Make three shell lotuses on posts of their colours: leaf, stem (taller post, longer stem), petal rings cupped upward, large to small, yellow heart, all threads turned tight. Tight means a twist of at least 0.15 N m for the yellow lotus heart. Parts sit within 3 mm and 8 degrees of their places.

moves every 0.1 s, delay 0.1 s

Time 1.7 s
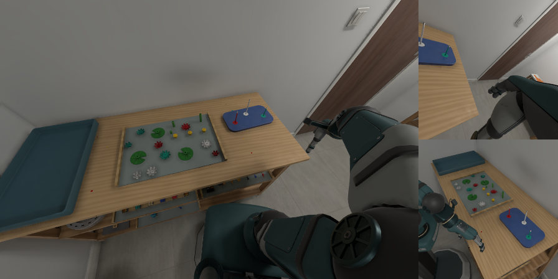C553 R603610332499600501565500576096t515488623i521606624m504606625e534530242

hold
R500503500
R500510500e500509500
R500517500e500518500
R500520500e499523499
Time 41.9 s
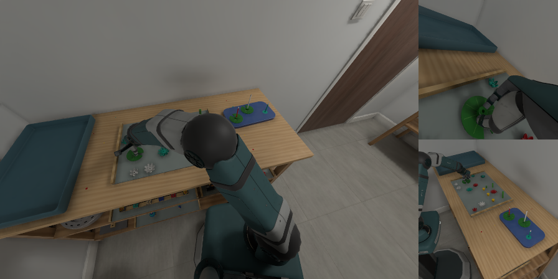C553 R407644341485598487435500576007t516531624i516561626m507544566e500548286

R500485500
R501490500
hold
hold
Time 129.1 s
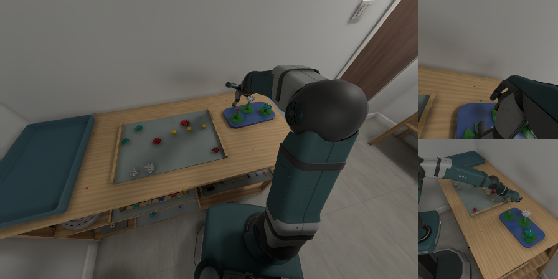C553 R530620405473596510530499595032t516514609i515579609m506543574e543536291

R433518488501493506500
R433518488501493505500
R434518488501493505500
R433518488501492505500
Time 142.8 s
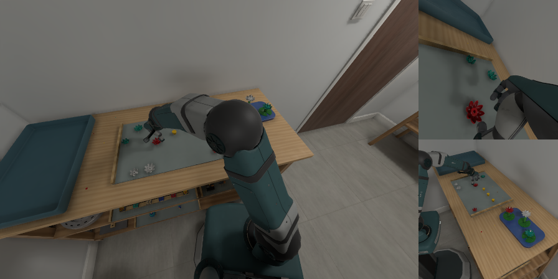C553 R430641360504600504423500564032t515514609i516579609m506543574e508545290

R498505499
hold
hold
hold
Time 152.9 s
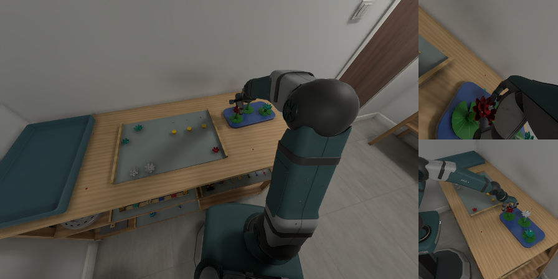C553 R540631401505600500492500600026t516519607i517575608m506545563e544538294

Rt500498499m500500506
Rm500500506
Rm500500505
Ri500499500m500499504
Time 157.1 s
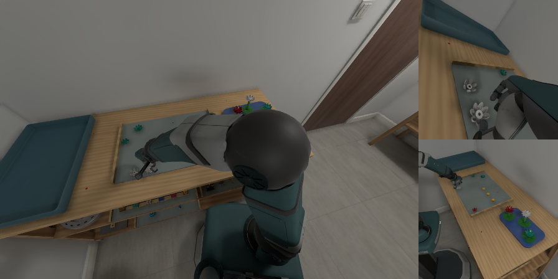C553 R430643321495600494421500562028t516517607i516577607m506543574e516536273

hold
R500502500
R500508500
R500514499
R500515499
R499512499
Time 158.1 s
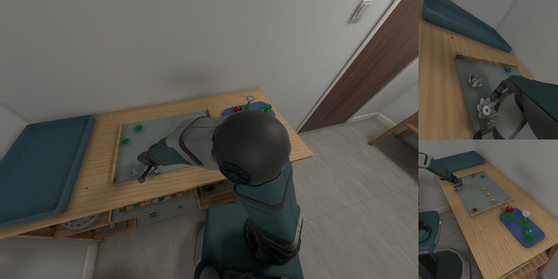C553 R430650320495600494421500561028t516517607i516577607m506543574e512538275

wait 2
Rt501505500i501495501
hold
Ri501495500
Rt500503500i500495500
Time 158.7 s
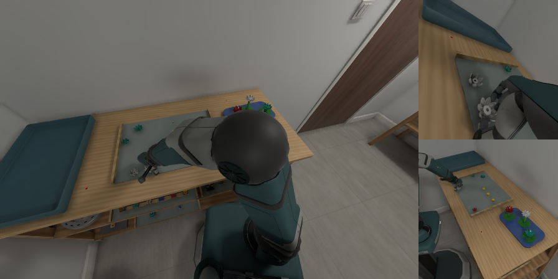C553 R430650320495600494421500561023t517520607i517573608m506543574e512538275

Rt500499500i500498499
Rt499501499i500497498m500500498
Rt500504499i501495498m500500497
Rt500505499m500500497
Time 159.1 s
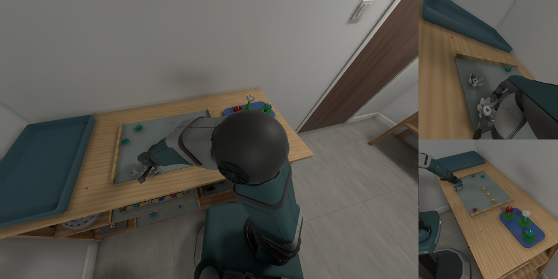C553 R430650320495600494421500561022t516520606i517571607m506543573e512538275

Rt501506499i501494499m500500497
Rm500500497
Rm500500497
Rm500500497
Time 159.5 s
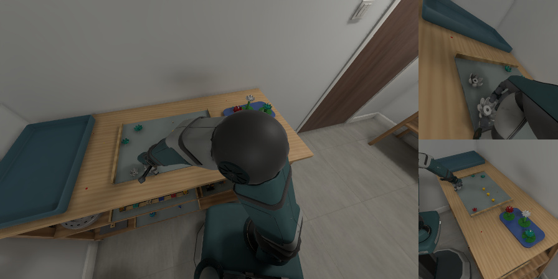C553 R430650320495600494421500561020t517521607i517570607m506543570e512538275

Rt500506498m500500497
hold
R500499500i501494498m500500497
R500497500
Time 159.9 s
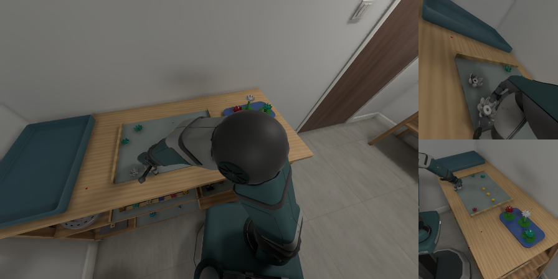C553 R430650320495600494421500561020t517522606i517570608m506543566e512538275

R500493500
R500489500m500501499
R500485500
R500484500
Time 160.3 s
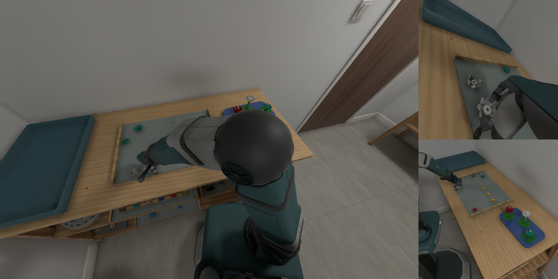C553 R430647320495600494421500561020t517522606i517570608m506544564e514537274

R501487500
R500493500
hold
hold
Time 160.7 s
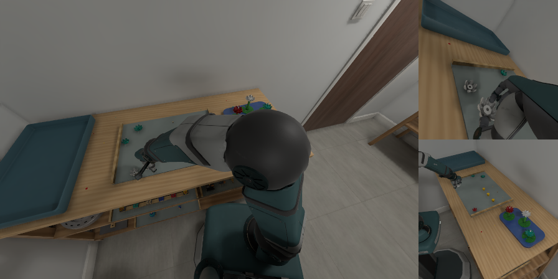C553 R430643321495600494421500561020t517522606i517570608m506544563e516536273

hold
R505493503
R510487507500502500500
R518485514500505500500
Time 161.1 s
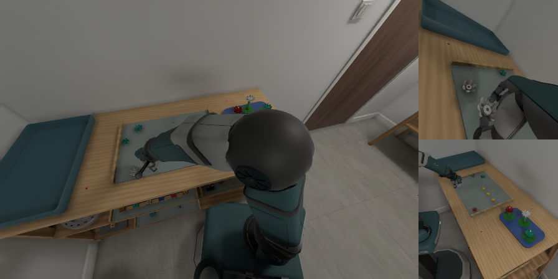C553 R431641322495600494422500562020t517522606i517570608m506544563e518535272

R526486521500507500500
R535487528500509500500
R544488533500512500500
R550489539500514500500
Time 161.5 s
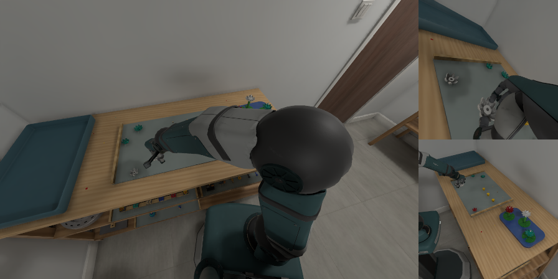C553 R442636330494600494429500570020t517522606i517570608m506544563e524533271

R553490542500515499500
R554490543500515499500
R555490543500515499500
R556490544500515499500
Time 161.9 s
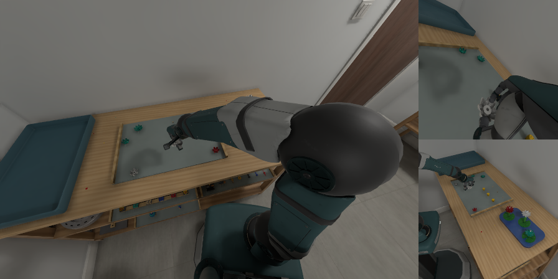C553 R465631348493600495447500585020t517522606i517570608m506544563e533531270

R556490544501516499500
R557490544501516500500
R557490544501516500500
R557490543500515499500
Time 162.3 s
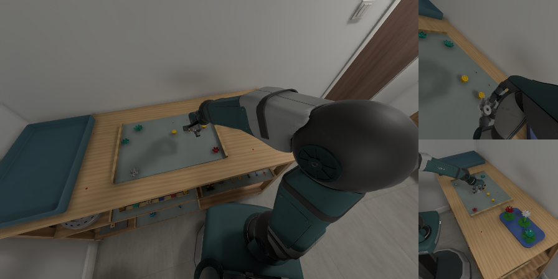C553 R486627365492600498467500594020t517522606i517570608m506544563e537531271

R557490543500514499500
R557490543500514499500
R558490544501514499500
R558490543501513499500
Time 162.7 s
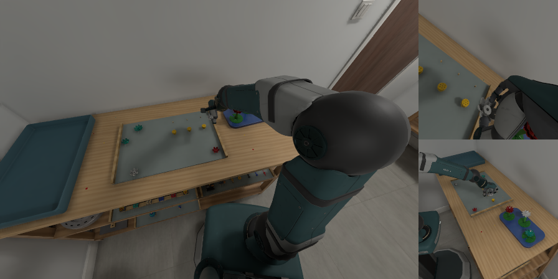C553 R508623382492600498487500599020t517522606i517570608m506544563e539532277

R557490542501513499500
R557490542500512500500
R557490543500512500500
R557490543501511500500
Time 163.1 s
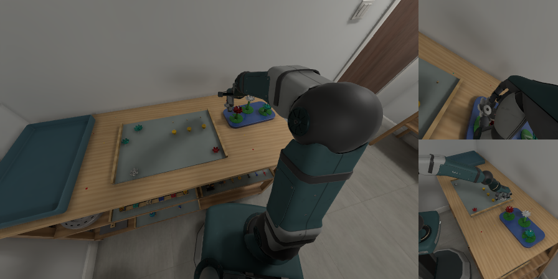C553 R530618399492600500504501600020t517522606i517570608m506544563e543535287

R556491541501510499500
R552492538501509499500
R547495534500508500500
R539498528501506500500
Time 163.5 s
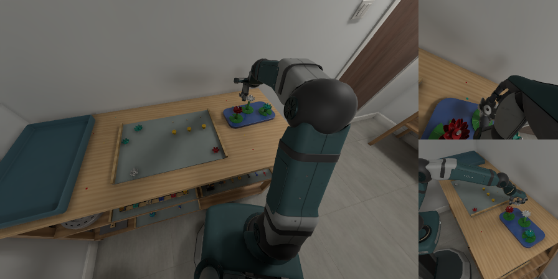C553 R548615412492600501516501599020t517522606i517570608m506544563e546539296

R531502522501505500500
R521505515
R514507509500502500500
R508506505
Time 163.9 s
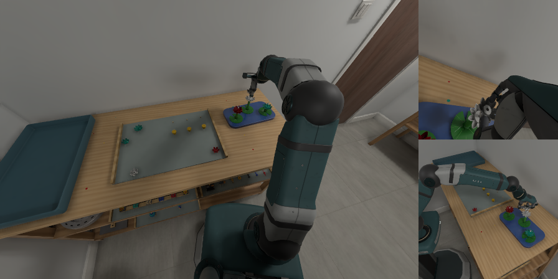C553 R559617421492600501522501598020t517522606i517570608m506544563e551545305

R504504502
R501502500501500499500
hold
hold
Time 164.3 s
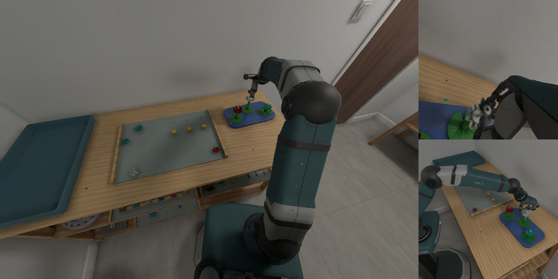C553 R560618421492600502522500598020t517522606i517570608m506544563e551546306

R500500500500500500500
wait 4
R500501500
R500503500
R500505500
R500506500
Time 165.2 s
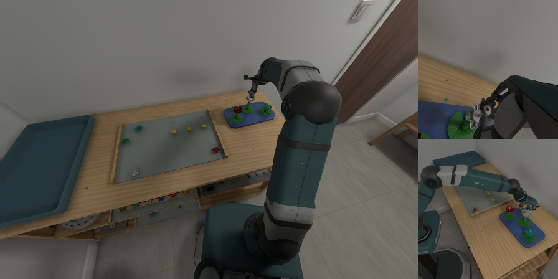C553 R560619421492600502522500598020t517522606i517570608m506544563e551546306

R500506500
R500508500
R500507500
R500506500
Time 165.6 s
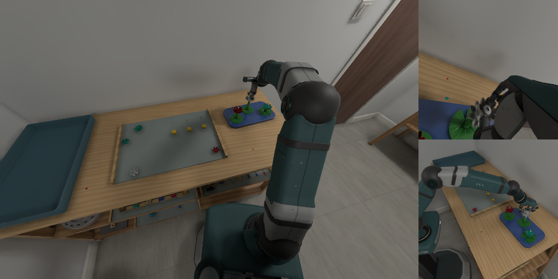C553 R560622421492600502522500598020t517522606i517570608m506544563e551546307

R500506500
R500506500
R500507500
R500506500
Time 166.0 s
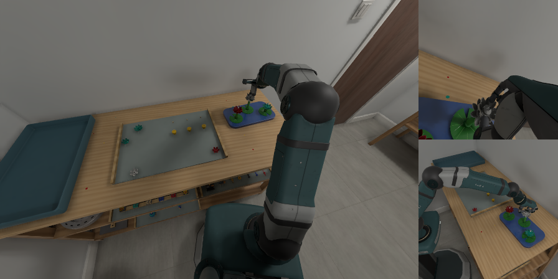C553 R560624421492600502522500598020t517522606i517570608m506544563e551547307

R500504500
hold
hold
Rt500504499m500501499
Rt500502500i500498500m500500499
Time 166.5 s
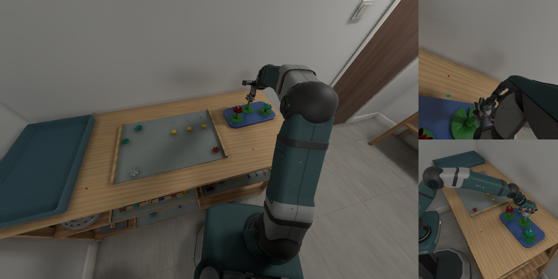C553 R560625421492600502522500598020t517522606i517570608m506544563e551547308

Rt500499500i500501500m500499500
Rt500497500i500503500m500499501
Rt498495500i500504499
Rt497494500i499506499m500500504
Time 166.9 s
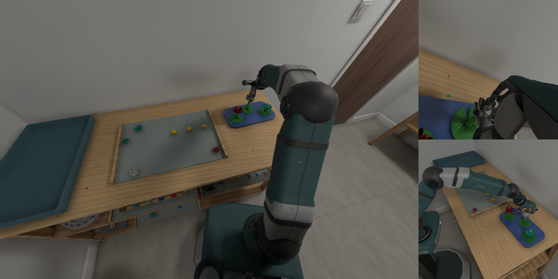C553 R560625421492600502522500598023t517520607i517573608m506544563e551547308

Rt499497500i499504500m500500506
Rt501499500m500500506
Rm500500506
Rm500500505
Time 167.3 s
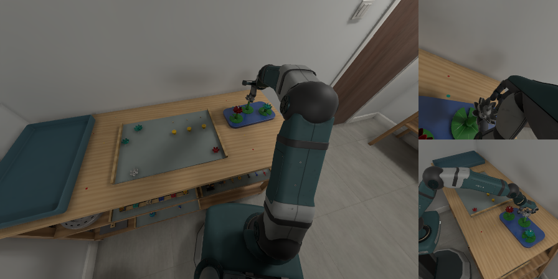C553 R560625421492600502522500598029t516516607i516578608m506544570e551547308

hold
Rm500500502
R500499500
R500493500
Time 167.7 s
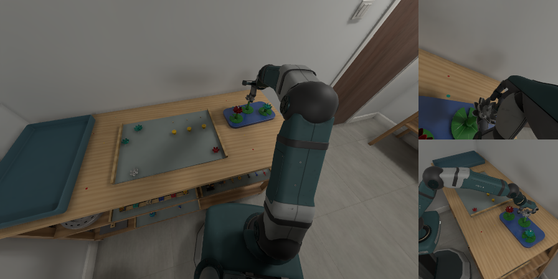C553 R560625421492600502522500598029t516516607i516578608m506544574e551547308

R499485500
R497474499
R493466498500499500500
R480463495500496500500
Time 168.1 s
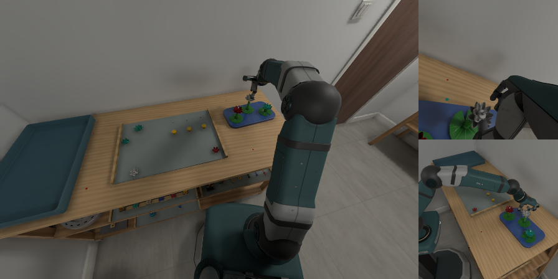C553 R559616421492600502522500598029t516516607i516578608m506544574e550545305

R465465492500494500500
R450479489500492500500
R440495487500490501500
R435507485499490501500
